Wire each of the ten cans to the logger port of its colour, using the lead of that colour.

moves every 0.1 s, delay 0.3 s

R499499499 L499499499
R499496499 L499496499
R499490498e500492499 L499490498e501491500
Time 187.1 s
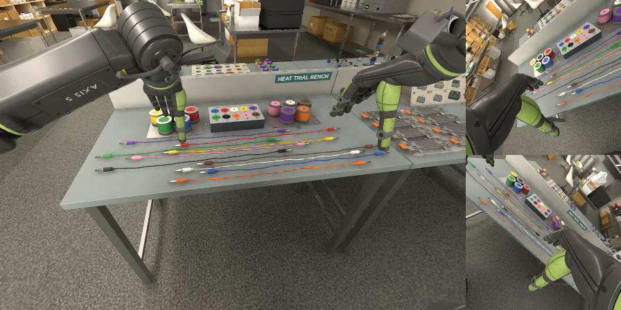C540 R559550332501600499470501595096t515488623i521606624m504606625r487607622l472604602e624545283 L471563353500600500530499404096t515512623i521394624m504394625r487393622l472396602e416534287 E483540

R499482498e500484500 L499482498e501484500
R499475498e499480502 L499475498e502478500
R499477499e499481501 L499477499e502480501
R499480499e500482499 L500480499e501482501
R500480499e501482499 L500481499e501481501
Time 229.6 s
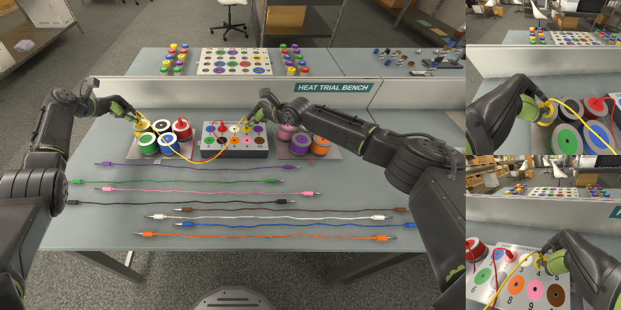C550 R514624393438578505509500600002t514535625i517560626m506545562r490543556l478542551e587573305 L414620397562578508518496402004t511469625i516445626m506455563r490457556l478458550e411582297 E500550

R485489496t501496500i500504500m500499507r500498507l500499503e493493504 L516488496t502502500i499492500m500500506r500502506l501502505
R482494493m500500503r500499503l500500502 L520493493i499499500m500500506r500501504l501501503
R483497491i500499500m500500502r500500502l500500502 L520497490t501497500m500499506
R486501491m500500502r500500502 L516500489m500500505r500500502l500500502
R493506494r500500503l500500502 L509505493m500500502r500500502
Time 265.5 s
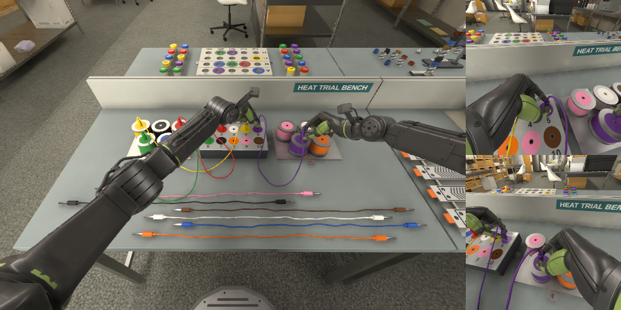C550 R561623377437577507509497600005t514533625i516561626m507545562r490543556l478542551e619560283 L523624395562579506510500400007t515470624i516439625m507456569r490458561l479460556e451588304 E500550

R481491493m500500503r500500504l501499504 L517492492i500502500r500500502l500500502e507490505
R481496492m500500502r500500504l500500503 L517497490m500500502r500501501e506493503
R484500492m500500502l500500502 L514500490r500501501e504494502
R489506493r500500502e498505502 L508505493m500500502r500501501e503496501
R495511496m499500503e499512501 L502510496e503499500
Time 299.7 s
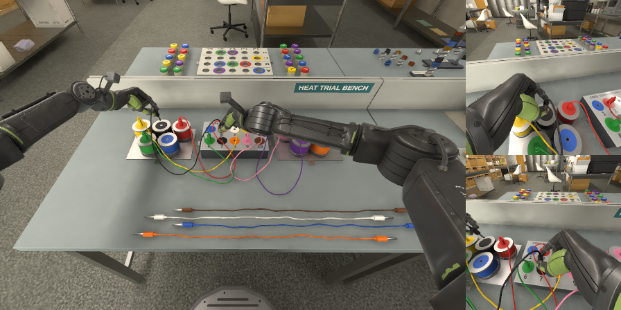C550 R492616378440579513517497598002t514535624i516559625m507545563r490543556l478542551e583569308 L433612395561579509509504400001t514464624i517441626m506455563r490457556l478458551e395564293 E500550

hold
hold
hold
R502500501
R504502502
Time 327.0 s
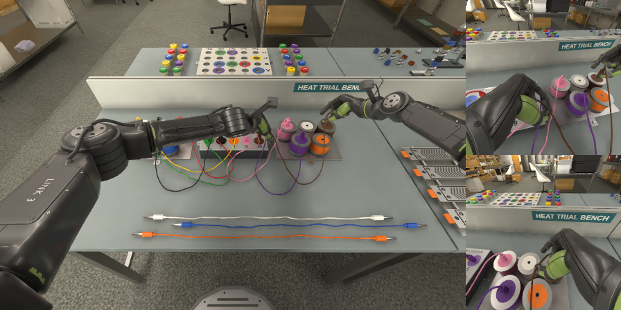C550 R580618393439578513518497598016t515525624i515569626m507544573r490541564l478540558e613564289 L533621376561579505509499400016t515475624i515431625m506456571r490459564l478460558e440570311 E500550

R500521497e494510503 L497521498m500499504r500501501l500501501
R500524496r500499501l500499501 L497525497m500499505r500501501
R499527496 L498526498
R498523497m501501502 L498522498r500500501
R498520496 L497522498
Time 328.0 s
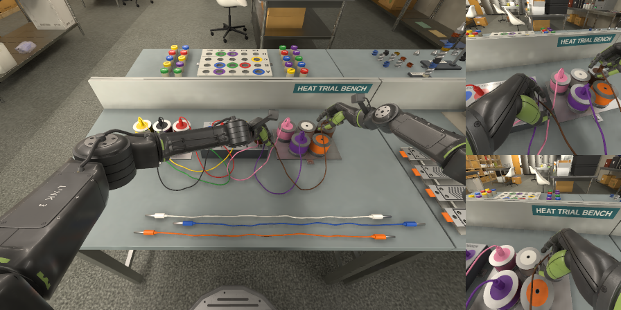C549 R580625395440579516518494598016t515525624i515569626m506544574r490540566l478539560e612569292 L534628377560580507508503400016t514474624i515431625m506457575r490460566l479461559e443575313 E500550

R502492495496499495500t500501500 L493489498496499505500l500500501e495483505
R505477491497499490500 L487473495498499509500e491471507
R508468483499499486500 L481463489499500512500m500500501e489467507
R507473472500499484500 L478470481500501514500t501500501m500500499l500500499e487470504
R506485466499499483500t500499500m500500499 L475483478500501515500m500501498
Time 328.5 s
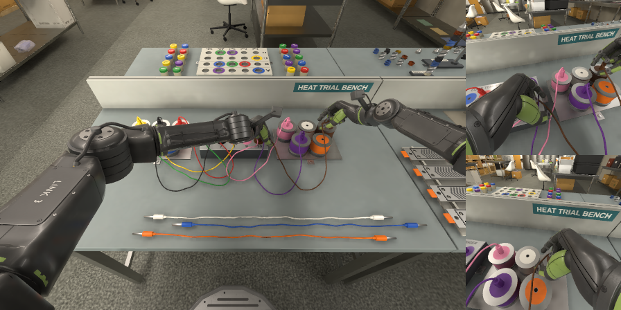C550 R581621391448585512516496599016t515526624i515569626m507544575r490540566l478539560e614561288 L531623374552585505508501400016t514474624i515431625m506456576r490460567l479461560e440567311 E500550

R505495464499498482500 L474494479500501514500
R505501464499498482500i500499499 L474500479500501514500
R505504463499498482500i500499500e511491482 L473503479500501515500
R506504463499498481500 L474504478500501515500
R506504463499498481500 L474503477500501515500e496486500
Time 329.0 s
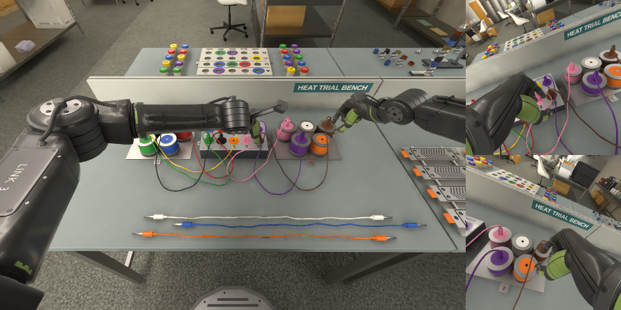C550 R587615375478597511511492599016t515525624i515568625m507544575r490540566l478539560e624547278 L517616364528596505506503400015t515474625i515432625m506457575r490460567l479461559e433556313 E500550

R505505462499499481500 L473504477500501515500
R505506463499499481500 L473505477500501515500
R506508464499498482500 L473506477500501515500
R505508467499498483500 L472508476500501516500
R504509470499498484500 L469510474500501518500
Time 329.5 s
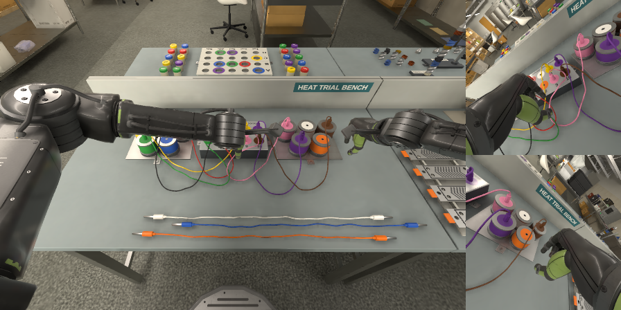C550 R591618357509599510505490599016t515525624i515568626m507544575r490540566l478539560e628546270 L503618354503600505504505400015t515474625i515432625m506457575r490460567l479461559e430551313 E500550

R504510472499499485500 L468511473500501519500e505494501
R504511472499499485500 L468511473501501519500
R504512473499499485500 L469512473501501519500
R504512473499499485500 L469513473500501519500
R503512474499498485500e498513502 L469513473500501519500
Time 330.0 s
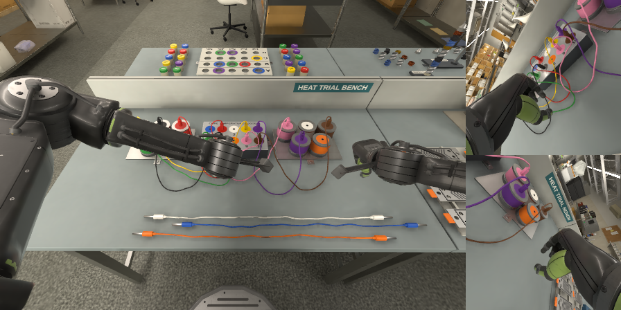C550 R596623339541591510499490599016t515525624i515568626m507544575r490540566l478539560e631549264 L484624339468594506499506400015t515474625i515432625m506457575r490460567l479461559e429548313 E500550

R503513474499498485500e499516501 L469514473500501519500
R504513474499499486500 L468514472500501519500
R504512474499499486500 L467514472500501518500e511513501
R505514472500499486500e497517502 L467515472500501516500e509516500
R505515471500499487500e498521498 L468515474501500514500e506518499
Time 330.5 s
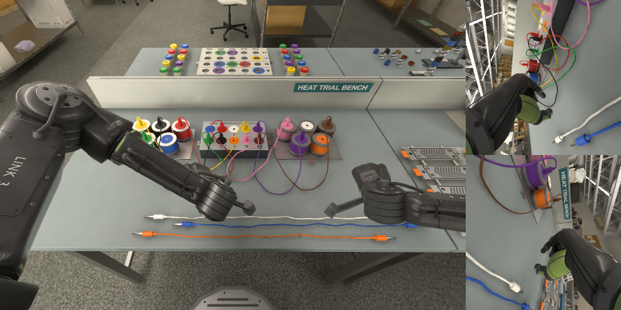C550 R599629326562578510494492599016t515525624i515568626m507544575r490540566l478539560e630554265 L468630326440579508495506400015t515474625i515432625m506457575r490460567l479461559e433551314 E500550

R504514476499499490500e499518496 L474513478500500509500e504514499
R503510484 L481510485500500505500e504506500
R502505491500500498500 L489506492
hold
hold
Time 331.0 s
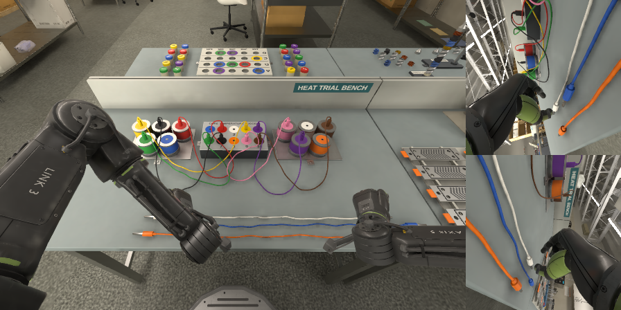C550 R603637313577563511490494599016t515525624i515568626m507544575r490540566l478539560e629563265 L452637313423563509492505400015t515474625i515432625m506457575r490460567l479461559e436559314 E500550

hold
hold
hold
R500499499
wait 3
R500506499500498500500t500505500i500494500 L499505498500506500500t500494500i500503501
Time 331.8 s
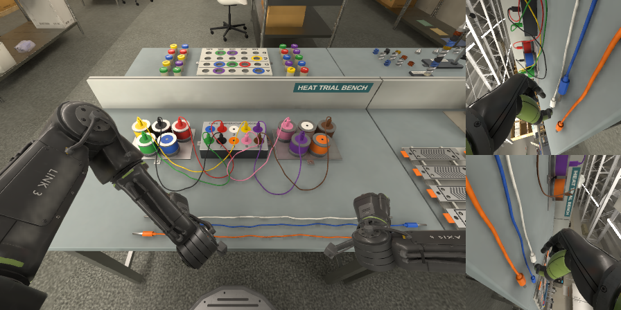C550 R603638312577563511490494599016t515525624i515568626m507544575r490540566l478539560e629564264 L450638312422562509492505400015t515474625i515432625m506457575r490460567l479461559e437560314 E500550

R500512499500497499500 L499510497500511500500e501509498
R500512498500497499500t500505500i500493500 L499511496500510500500t499494500i500505500e497511498
R499508499500498500500t500504500i501493500 L498508498500506500500t500494500i501507500e494511497
R499504499t500504500i501493500e501504496 L498505499500503500500t500495500i501507500e495507498
Rt501504500i501493500e501504494 Lt500494500i501506500e496505498
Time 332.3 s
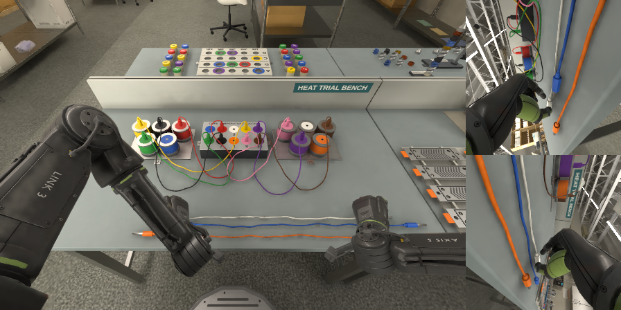C550 R604641312577562514487494599009t515529624i515563626m507544575r490540566l478539560e629565265 L450641312423562517482505402009t515469625i515434626m506457574r490460567l479461559e437561313 E500550

Rt502503500i500497499 Lt502496499i501505499
Rt502509497i502489496m500500499r500500499l501501499 Lt503488496i502513496m500500498r500500498l500500499
Rt503518494i503480492m500500497r500500497l501500497 Lt503481492i503520492m500500497r500500497l500500497
Rt504524492i505475490l501500497 Lt504478491i504522490m500500497r500500497l501500497
Rm500500497r500500497l501500497 Lt504478491i504523490m500500497r500500497
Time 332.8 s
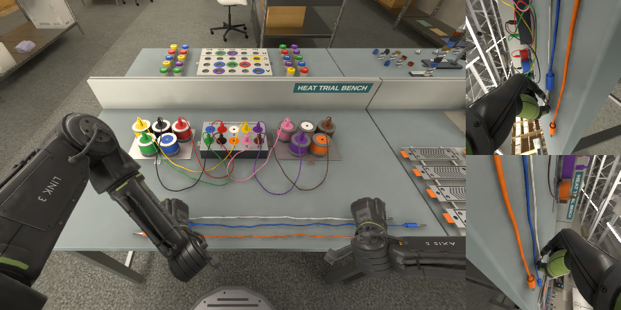C550 R604643312577562515486494599003t513532625i516557626m507544574r490540566l479539560e629567264 L450643312424562520478505402001t514465625i516440626m506457574r490460566l479461559e434565313 E500550

Rt504523492m500500497r500500497l501500497 Lm500500497r500500497l501499498
Rm500500497r500500497 Lm500500497r500500497l500500498
Rm500500497r500500497l500500498 Lm500500497r500500497l500500498
L499498499t507478492m500500497r500500497l500500498
Rm500500497r500501497l500501498 L499494500
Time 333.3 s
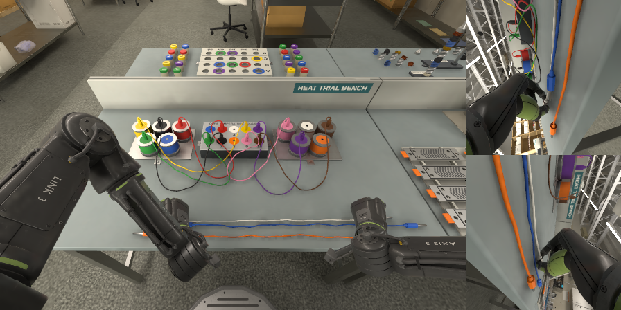C550 R604643312577562515486494599001t513533624i516556626m507544570r490540562l479539555e629567264 L450643312424561520478505402000t511463624i517442625m506457569r490460562l479460555e435565313 E500550

L500494504t506482494i502518493m500500497r500499498l500499498
Rm500500497l500501498 L501497508t506488496i501512496m500500497r500499498
L501501508t505489497i500510497m500499498e494502499
Rm500501498r499501499l500501499 L501504505i501511497m500499499r500499499l500499499e493509497
L500503502t502489497m500499499
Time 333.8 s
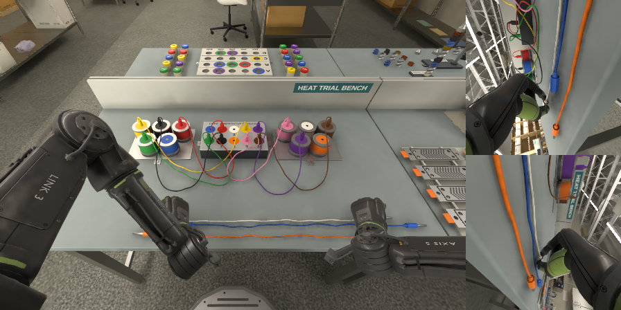C550 R604643312577562515486494599002t513533624i516556626m507544566r490540558l479540552e629567264 L451641313424562520478505402000t511464624i517442625m506457565r490460558l478459552e434564313 E500550

L499501500m500499499r499498499
Rm500500499r500502499l500501499
hold
Lt501489497i502510497
Lt501495499i501504499
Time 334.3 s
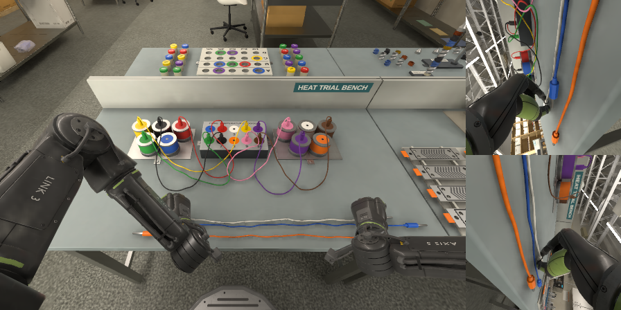C550 R604643312577562515486494599002t513533624i516556626m507545563r490541557l478541551e629567263 L451642315424562520479505402002t513465625i516441626m507455563r490458556l478458551e432565312 E500550

Lt500501500i500499500
Lt500503500i499497500
Lt500504500i499496500
Lt501506499i499494499m500500502r500501502l500501501
Lt502504499i500496499m500501507r500502506l500500503
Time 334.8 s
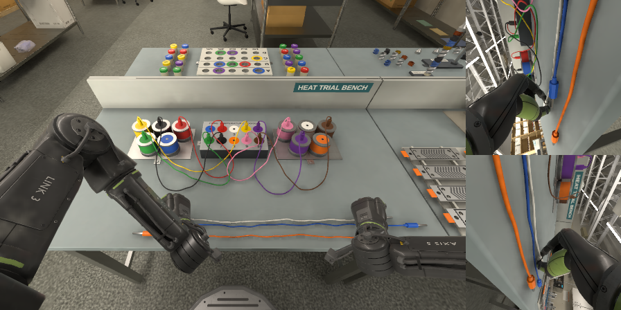C550 R604643312577562515486494599002t513533624i516556626m507545563r490543556l478542550e629567263 L451642315424562520478505402004t513467625i516440626m507455562r490458556l478458551e432565312 E500550

Lt502502500i500498500m500501505r500500505l500501504
Lt501500500m500501507r500501503l501502506
Lm500500505r500500502
Lt502499500m500500505r500500502
Lr500500502l500500502
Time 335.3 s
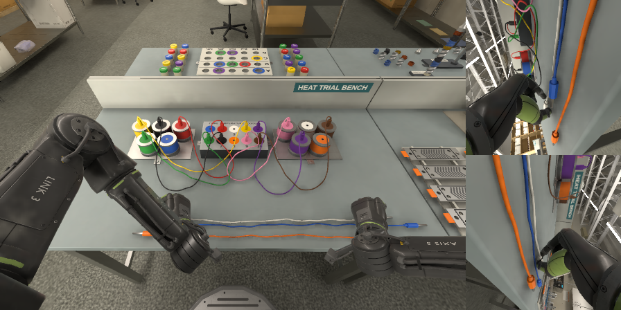C550 R604643312577562515486494599002t513533624i516556626m507545563r490543556l478542550e629567263 L451642315424562520478505402012t514472624i515434626m507456569r490459561l478460556e432565312 E500550

Lr500500502
Lr500500502
hold
Lr500501501l501500500
Lt502499500
hold
L500500500
Lt503499501
hold
Lt503499500
hold
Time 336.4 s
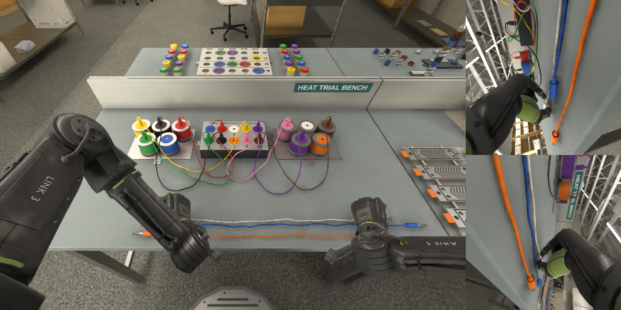C550 R604643312577562515486494599002t513533624i516556626m507545563r490543556l478542550e629567263 L451642315424562520478505402011t514471624i515435626m507456574r490460566l479461559e432565312 E500550

Lt502493500i500507500
L499501499t501494500
Lt501493500i500507500
Lt502493499i501507499
Lt502493498i501507498
Lt503486495i503515494m500500498r500499498l500500498
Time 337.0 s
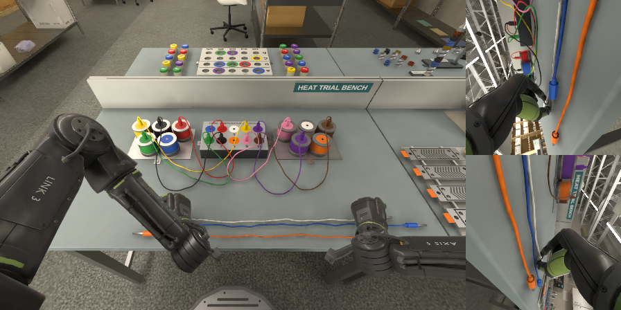C550 R604643312577562515486494599002t513533624i516556626m507545563r490543556l478542550e629567263 L451643315424562520478504402004t513467625i515440626m507456574r490460566l479461559e432565312 E500550

Lt504479492i504522491m500500497r500500497
Lt504478491i504522490m500500497r500500497l501500497
Li504523490m500500497r500500497
Lm500500497r500500497l501499498
Lm500500497r500500497l500500498
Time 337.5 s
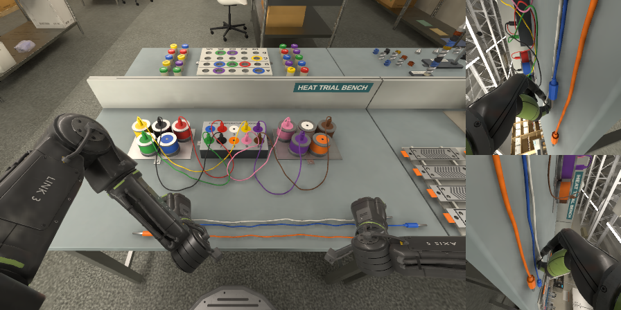C550 R604643312577562515486494599002t513533624i516556626m507545563r490543556l478542550e629567263 L451642316424561520479505402000t514464624i516442626m507456571r490460563l479461557e432565312 E500550

R500497500500500501500 L500499499
R500487503500500504500 L500489503500500496500t504479492m500500497r500499497l500500498
R499475509500500507500t504519494i504480492 L499477509500499492500i503521491m500500497l500499498
R497467517500501512500t503513496i502487495 L499468518501497488500t503486496i501515494m500500497r500499498l500499498
R496465525499501515500t503512497i502488496 L501466525501496485500t503490497i501511496m500500497r500499498l500499498
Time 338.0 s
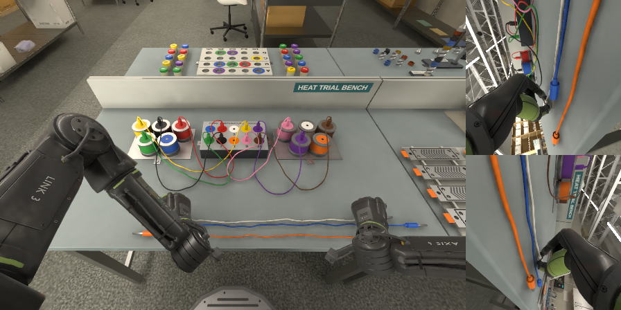C550 R604641313575565514486494599002t513533624i516555626m507545563r490543556l478542550e630565261 L451641316425563520479505402000t514464624i518442626m507456567r490460559l479460554e431563312 E500550

R494468531499501517500 L506468529501496484500m500499498
R491473532500501518500 L511473530501496484500r500499499l500499499e479473492
R489478531500501517500 L516478529501496483500r499498499e485480493
R487482529500501517500e499493507 L520481527501496482500e490486495
R485485526500501516500 L522483524501496482500
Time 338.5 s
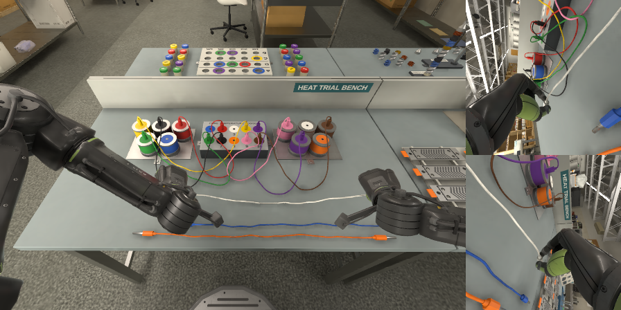C550 R600626327555583512490492599003t514532625i516556626m507545563r490543556l478542550e634556255 L455626330443581516488511401002t514466624i516442626m507455563r490458556l478459551e416547309 E500550

R485485525500501516500t502513496 L524484524502496482500
R484488524500501516500 L524488522502496483500t501489497
R484488525500501517500 L524487522501496483500
R484488525500501517500 L525487522501496482500
R484489525500501516500 L525487522502496482500t502488497e501502501
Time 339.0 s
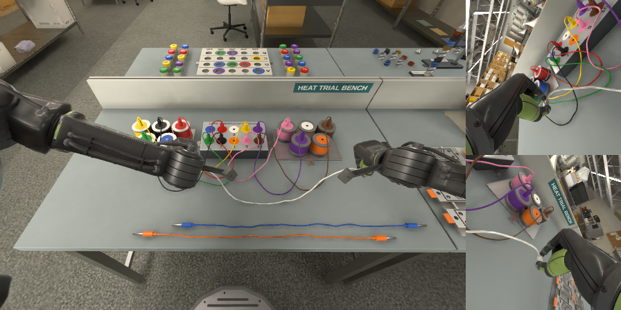C550 R593619340530595510494491599003t514532625i516556626m507545563r490543556l478542550e633554258 L467619342468594515499515401002t514466624i516442626m507455563r490457556l478458551e413543307 E500550

R484489525500501516500 L525488522502496482500e504504502
R484489526500501516500 L524487523501496482500i502510497e504504502
R486490526500502516500 L523488524501496482500i502511496
R486490527500502516500 L522489525502496483500
R487492529500501517500e491499519 L520491526502496483500t502486495i502514495
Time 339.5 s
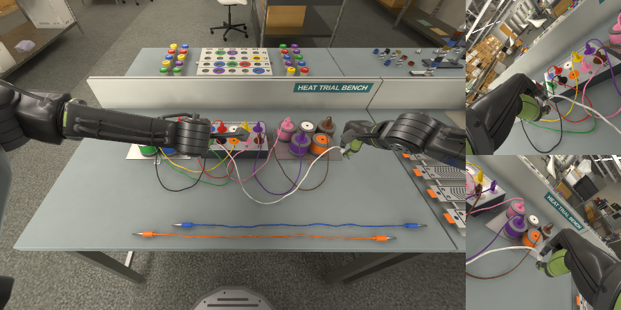C550 R582614356497600508500492600003t514532625i516556626m507545563r490543556l478542550e630553267 L484612356502599515513515402002t514466625i516442626m507455563r490457556l478458551e414545308 E500550

R488493532500501517500 L518492529501496483500t502483494i502515494
R491494535501501517500t502514496i502486495 L514494531501496483500t503481493i503517493
R492495538501501517500t502512497i502488496 L511495533502496483500t503480493i503519493e506511502
R494497540500502518500t502514496i502486495 L509498536502496483500t504478492i504521491e508514502
R495499540500502517500t503516495i503484494 L507502537502496483500i504522491e511516503
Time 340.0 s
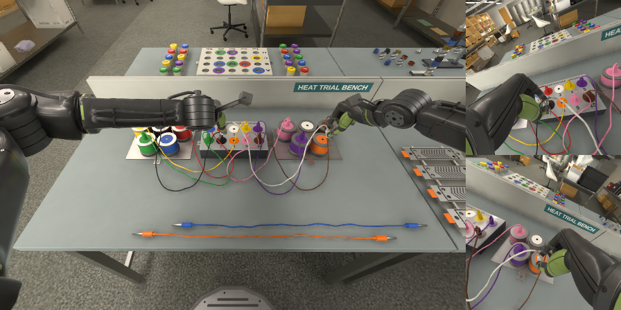C550 R575610371469595508504493600003t514532625i516556626m507545563r490543556l478542550e626553275 L495607371529594518524511404002t514465624i516442625m507455563r490457556l478458551e417549309 E500550

R497503537500501515500t503518494i503482493 L504511534501497485500
R497506530500501512500t504521493i504480492 L503518528501498488500
R498506518500501507500t504523492i504478491 L501521517501498493500
R499506507i504478490 L500519506
Rt503517495i503484494 L499509500t504481494i502517493
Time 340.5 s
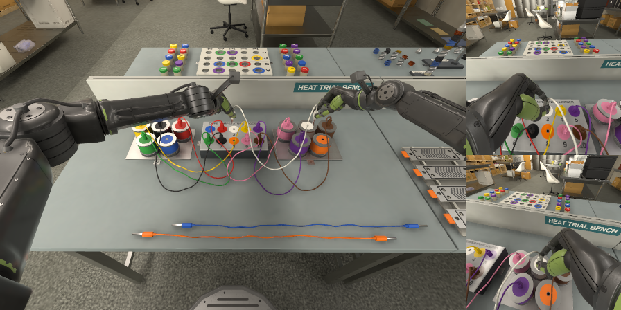C550 R571611394440580508508496600002t513533625i516555626m507545563r490543556l478542550e612563291 L501611391555580523533504406001t513465624i517443626m507455563r490457556l478458551e423560310 E500550

Rt503512497i502489496 Lt503488496i500511496
Ri501489496 L499499499t503489497i499510497
Rt504513496 L499500499
hold
Li502511496
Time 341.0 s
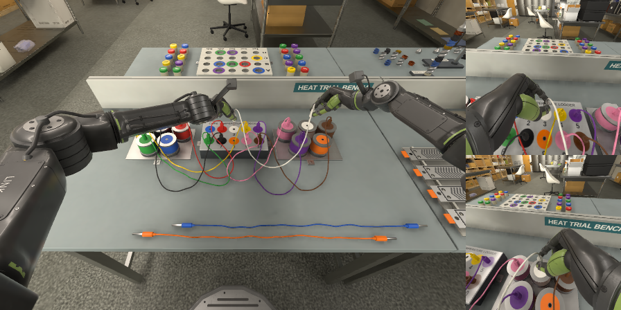C550 R571612396439579508509496600003t513532625i517555626m507545563r490543556l478542550e609565293 L501616394556579524534504406002t513466625i516442626m507455563r490457556l478458551e425564310 E500550

hold
hold
hold
R499501499499500500500 L498501500498500498500
R499504499 L497504501497500497500
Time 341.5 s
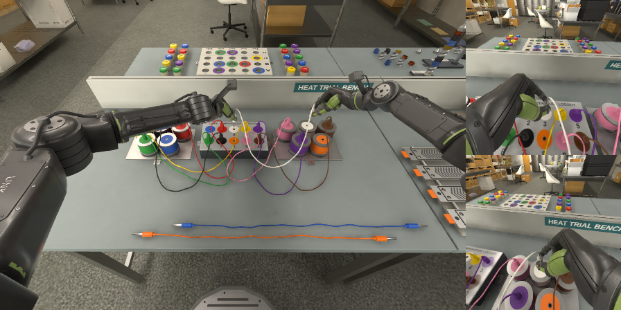C550 R571613396439579508509496600003t514532625i517556626m507545563r490543556l478542550e609565293 L501616394556579524534504406002t514466625i516442626m507455563r490457556l478458551e425564310 E500550

R498506499499500500500 L498504500497500497500
R499505499 L499503499
R499504498 L499503499
R499503498 L499503498
R499503498 L499503498
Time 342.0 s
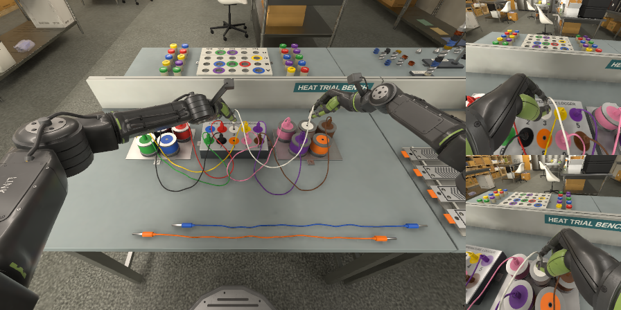C550 R571615396439579507509498600003t514532625i517556626m507545563r490543556l478542550e608566293 L501618394559578521534499406002t514466625i516442626m507455563r490457556l478458551e425565310 E500550

R499504499 L499504499
L499503499
hold
R499498498
hold
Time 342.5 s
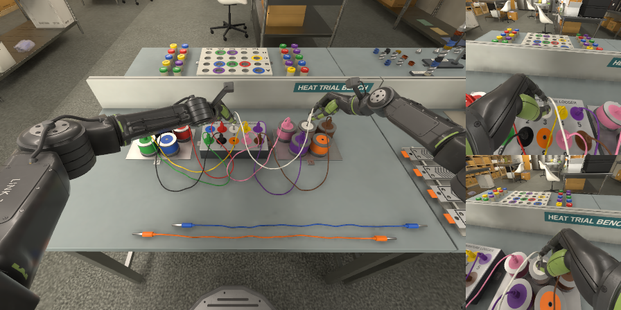C550 R571618396439579507509498600003t514532625i517556626m507545563r490543556l478542550e607568293 L501621394559578521534499406002t514466625i516442626m507455563r490457556l478458551e426566309 E500550

hold
hold
hold
L499498498
hold
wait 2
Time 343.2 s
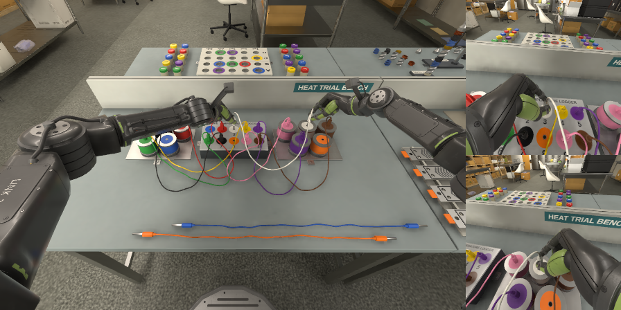C550 R571618396439579507509498600003t514532625i517556626m507545563r490543556l478542550e608568293 L501621394559578521534499406002t514466625i516442626m507455563r490457556l478458551e426566309 E500550

R499502498t504516495i501486494 L499503499t503485495i502513495
R499506498i502485494 L499507499i502514495
R498509498 L499510499e506505501
R498511498t504517495 L499511499t502485495e506504501
Rt502519494i503481493 L499509498t502482494i503517493
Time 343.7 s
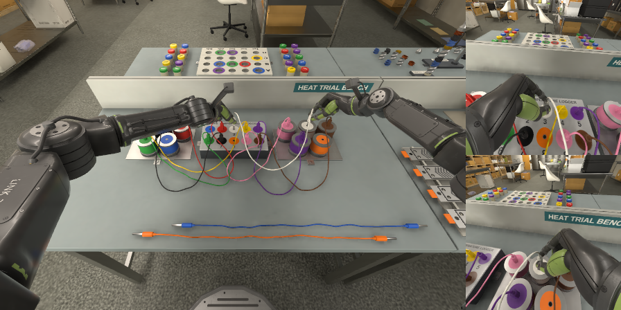C550 R571619396439579507509498600003t514532625i516556626m507545563r490543556l478542550e607569293 L501622394559578521534499406002t514466625i516442626m507455563r490457556l478458551e426567309 E500550

R499505499t502522493i503478491 Lt502479492i504520491
R499504499t502524491i501475488 Lt502476491i504523490
Rt503527489i500472486 Lt503473489i503525488
Rt504529487i504469484 Lt503471487i501528486
Rt505530487i504468484l500500501 Lt504470486i502529485
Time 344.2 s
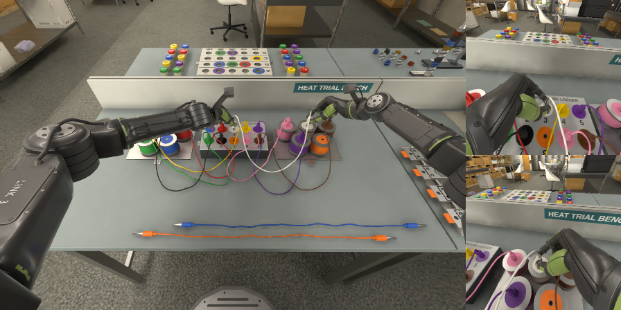C550 R571621396439579508509497600002t515534625i521556627m507545563r490543556l478542550e606570294 L501624395559578521534500406002t515465625i518443626m507455563r489457556l478458551e427568310 E500550

R499501498t504524491i504476489m500499502r500500502 L499502499t503478491i503521490m500500502r500501502l500501501
R498498498t503509497i501493496m500498504r500497503l501499503 L499499498t502495497i500505497m500501506r500501504l501503503
R499496498t502497500i499507499m500498507r500498508l500498505 L499497498t501508500i498491500m499500508r501502508l501502507
R498494498t502495500i499510499m499500509r500499505l500498505 L499495498t501510500i498489500m499501508r501501505l501501505
R494490498t503494500i499510499r500500503l500499504 L502491500t501511501i498489500r500501504
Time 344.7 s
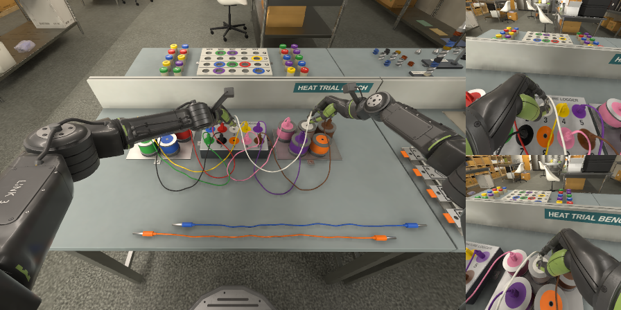C550 R571621396439579507509498600001t513533624i516556626m507544564r490543557l478542551e607570294 L501624394559578521534499406001t514465624i517442625m507455564r489458557l478459552e427568310 E500550

R489489498t501496500i499505500r500500502l500500503 L507489502t500505501i499495500m500501503r500500504l500500502
R485490496t500499500r500500502l500500502 L515490500i500499500
R481493493m500500501r500500502l500500502 L519494498t500499500i500501500m500500501r500500503l500500502
R481496490i500499500r500500502e504492499 L519497496r500500501
R484499490 L516500495
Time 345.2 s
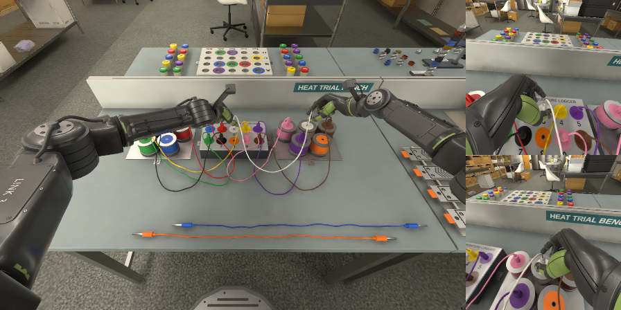C550 R568618395439579507509498600012t515527624i515566625m506544574r490540564l478540558e608567293 L504621395559578521535499406017t515476625i515430625m506457574r490460565l478461558e429566310 E500550

R490504493 L510505496
R495510497 L504510497t502499500e508504500
R498515498 L501515498
R500518498 L499518498
R500521497m500500501 L498522497m500499501
